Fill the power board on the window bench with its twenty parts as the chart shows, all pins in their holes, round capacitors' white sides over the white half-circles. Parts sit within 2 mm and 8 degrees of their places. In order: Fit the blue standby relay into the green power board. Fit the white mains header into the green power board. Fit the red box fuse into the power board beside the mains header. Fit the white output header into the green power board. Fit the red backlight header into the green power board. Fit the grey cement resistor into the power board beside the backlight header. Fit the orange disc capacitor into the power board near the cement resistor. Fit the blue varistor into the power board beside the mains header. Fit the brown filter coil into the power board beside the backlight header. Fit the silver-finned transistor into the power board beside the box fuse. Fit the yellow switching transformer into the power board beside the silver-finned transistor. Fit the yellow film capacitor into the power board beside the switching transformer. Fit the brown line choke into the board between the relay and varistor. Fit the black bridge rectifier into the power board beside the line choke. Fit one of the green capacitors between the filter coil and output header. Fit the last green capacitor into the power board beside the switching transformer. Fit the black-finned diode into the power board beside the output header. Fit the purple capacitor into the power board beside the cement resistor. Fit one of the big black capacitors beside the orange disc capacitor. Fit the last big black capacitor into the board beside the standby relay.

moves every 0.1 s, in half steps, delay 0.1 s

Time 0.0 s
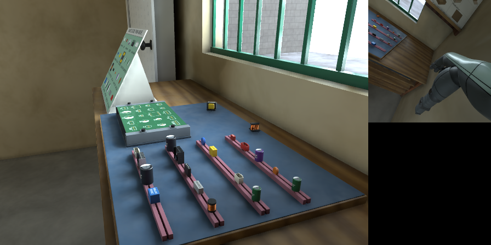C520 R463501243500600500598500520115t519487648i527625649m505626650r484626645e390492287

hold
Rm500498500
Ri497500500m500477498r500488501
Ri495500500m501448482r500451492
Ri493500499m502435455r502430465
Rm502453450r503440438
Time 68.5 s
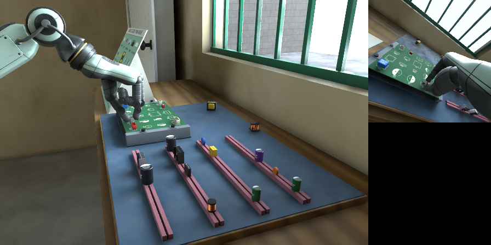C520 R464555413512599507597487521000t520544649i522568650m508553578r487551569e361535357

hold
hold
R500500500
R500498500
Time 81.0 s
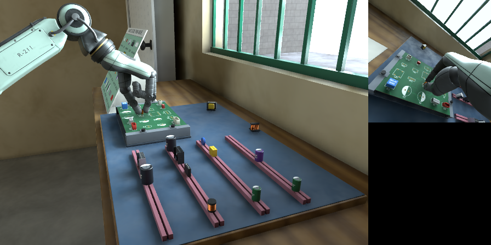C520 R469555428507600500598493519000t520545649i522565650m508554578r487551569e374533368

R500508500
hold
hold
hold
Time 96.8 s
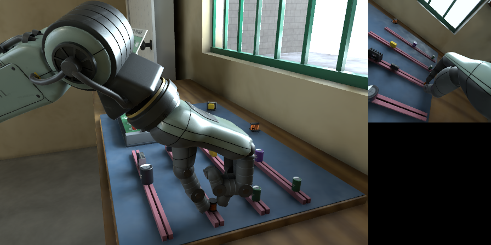C520 R509561334507600502597493524001t519541649i521570650m508552590r487548580e397526344

Rt501504499i501495499
Rt501505499i501495499m500500496r500500496
Rm500500496r500500497
Rt501506498m500500496r500501497
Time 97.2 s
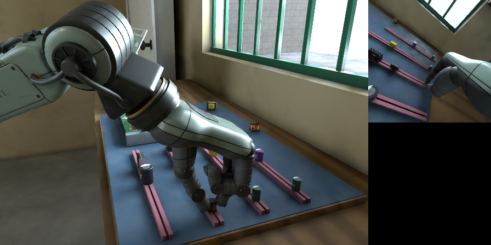C520 R509561334507600502597493524000t519541649i522569651m508552584r487548575e397526344

Rm500500497
Rm500501498r500501498
R500498500i501494498m500501498r500501498
R498478502
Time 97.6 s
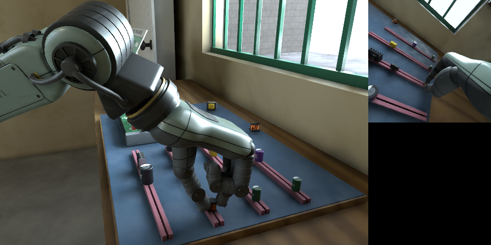C520 R509561334507600502597493524001t520542648i522569651m508553581r487550572e397526344

R494458511t501506499
R482450538500502498500m500500499
R470454566502502498500r500501499
R461470587502502500500t501507498m500500499
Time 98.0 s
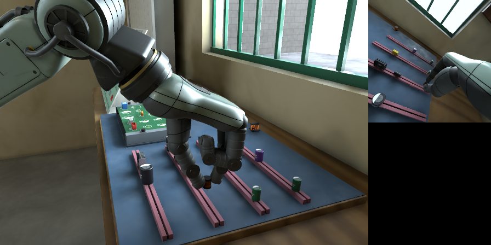C520 R505551342508600503597492523001t519541649i522569650m508553580r487550571e394528347

R456488599502502500500m500500499
R455498601502502498500r500500499
R456500599502502498500i500494498m500500499
R454500598502502498500
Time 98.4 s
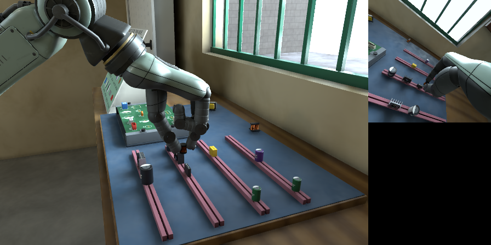C520 R496549364509600503597490521000t520542649i522569650m508554579r487551570e384531354

R453500600504502499500
R455500601504502499500
R456500599502502498500
R456502597502502498500
